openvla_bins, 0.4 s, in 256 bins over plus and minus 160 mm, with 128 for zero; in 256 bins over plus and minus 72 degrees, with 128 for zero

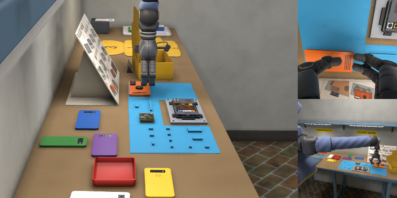R -6 -59 1913, -2 95 31, 5 31 -95, 28, tips 0 -26 159, 15 24 160, -15 24 160. Base. Camera 622, 3 -94 -33

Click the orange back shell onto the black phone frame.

108 124 164 128 128 128 47 128 128 128 128 128 128 128 128 128 128 128 128
